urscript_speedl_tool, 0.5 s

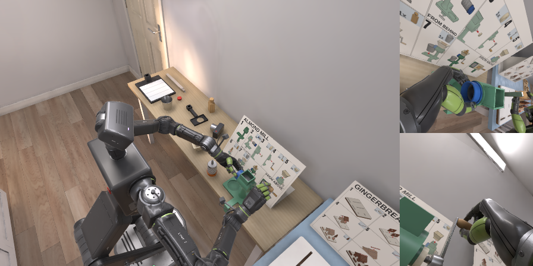R 294 928 506, 81 21 55, 14 -98 17, 7, tips 14 31 124, 15 61 125, 7 45 63, -10 43 56, -22 42 51. L 192 1020 627, 42 18 -89, -63 -65 -42, 45, tips 16 -15 124, 24 -76 125, 6 -74 125, -10 -43 56, -22 -42 51. Base. Camera 1166, 0 75 67, 100 0 0

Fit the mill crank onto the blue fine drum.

speedl(in_tool([0.000, -0.006, 0.026, 0.28, 0.01, 0.11]), a=5) # right
rq_move(255) # right
set_thumb([0.003, 0.000, 0.002]) # right
set_index([0.000, 0.000, 0.000]) # right
set_middle([0.000, 0.000, 0.000]) # right
set_ring([0.000, 0.000, 0.000]) # right
set_little([0.000, 0.000, 0.000]) # right
speedl(in_tool([0.000, 0.000, 0.000, 0.00, 0.00, 0.00]), a=5) # left
rq_move(174) # left
set_thumb([0.000, 0.000, 0.000]) # left
set_index([0.000, 0.000, 0.000]) # left
set_middle([0.000, 0.000, 0.000]) # left
set_ring([0.000, 0.000, 0.000]) # left
set_little([0.000, 0.000, 0.000]) # left
set_base([0.000, 0.000, 0.000])
